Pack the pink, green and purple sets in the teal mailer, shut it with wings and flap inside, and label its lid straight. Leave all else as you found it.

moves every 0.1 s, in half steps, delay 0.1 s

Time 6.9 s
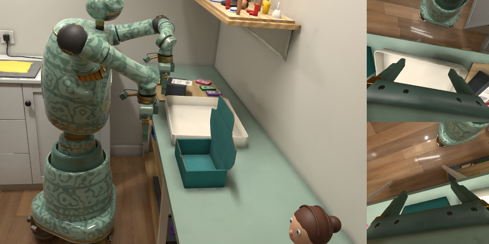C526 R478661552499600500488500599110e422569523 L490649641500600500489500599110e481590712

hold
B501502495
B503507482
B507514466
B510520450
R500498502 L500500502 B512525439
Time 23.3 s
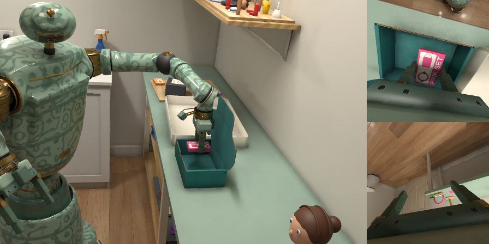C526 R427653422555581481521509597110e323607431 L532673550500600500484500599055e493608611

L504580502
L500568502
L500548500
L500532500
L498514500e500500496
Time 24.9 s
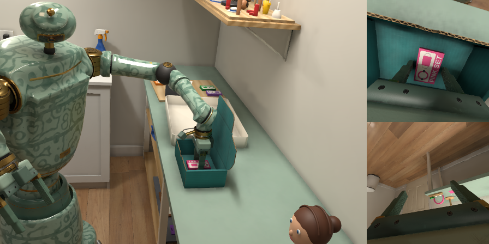C526 R427653422555581481521509597110e323607431 L533689551500600500483500599072e494618609

L497400510
L495412540
L489436571
L486462595
L485480605500498502500
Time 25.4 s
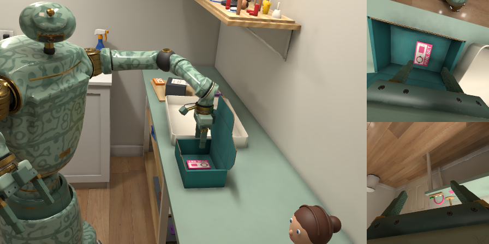C526 R427653422555581481521509597110e323607431 L532667558501600499483501599072e492606619

L483490609
L483492611502498500500
L483490613502498500500
L483490611
L483490611502498502500
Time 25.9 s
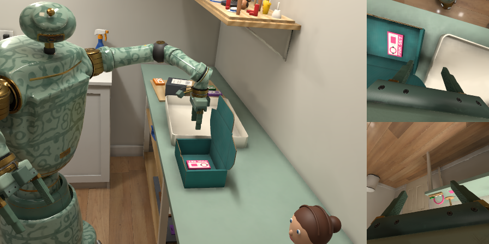C526 R427653422555581481521509597110e323607431 L528662586501600499482501598072e483605644

L483490609
L483490609500498502500
L483492611500496500500
L483490611
L483490611
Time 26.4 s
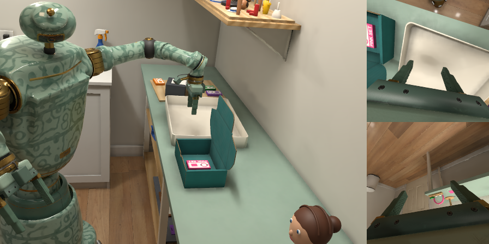C526 R427653422555581481521509597110e323607431 L524660612500600499480501598072e469608663

L483490609502498502500
L485490609
L485488607
L483488609500498500500
L483490609
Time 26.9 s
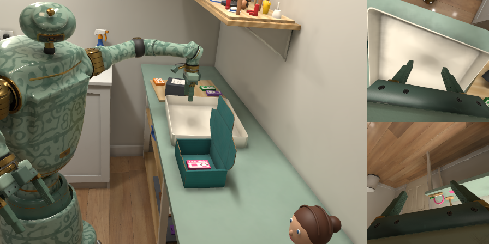C526 R427653422555581481521509597110e323607431 L520657644500600500479500598072e455611674

L483490607502498500500
L483490607502498500500
L485490605e477510510
L486490597502498500500e484510505
L487492583e490506503
